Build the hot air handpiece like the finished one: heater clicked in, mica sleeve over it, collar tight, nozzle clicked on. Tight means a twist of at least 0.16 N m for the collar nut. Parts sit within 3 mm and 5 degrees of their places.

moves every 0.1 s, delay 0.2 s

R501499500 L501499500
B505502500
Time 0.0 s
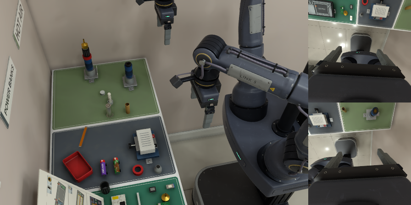C548 R507684499500600500479500598110e584636513 L533685402500600500479500598110e600633363

B516508500
B530515500
B541520500
R498500496 L498501496 B545522500
B541520500
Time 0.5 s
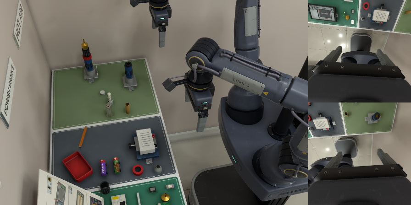C548 R500684493500600500479500598110e577636509 L526684397500600500479500598110e594633358

B532516500
B516508500
hold
hold
hold
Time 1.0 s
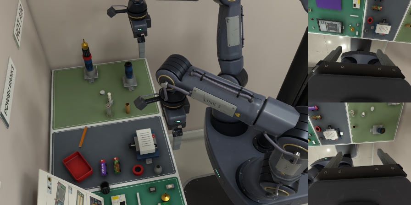C548 R485684481500600500479500598110e562635495 L511685384500600500479500598110e579632345

hold
hold
hold
hold
hold
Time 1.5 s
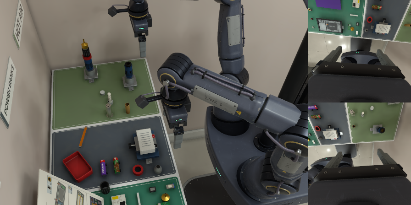C548 R485684481500600500479500598110e561636496 L510685385500600500479500598110e578633346

hold
R500501500500500500493
R495508500
R487517500500500500479
R479528500
R472537500500500501474
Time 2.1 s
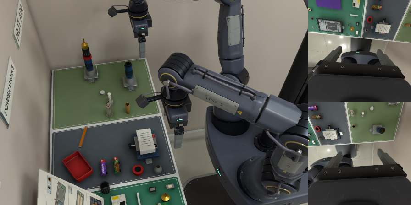C548 R484686482500600500479500598110e560636496 L511685385500600500479500598110e578633346

R470540501
R470539501500500500485
R470540501
R470539500500500501486
R471539500
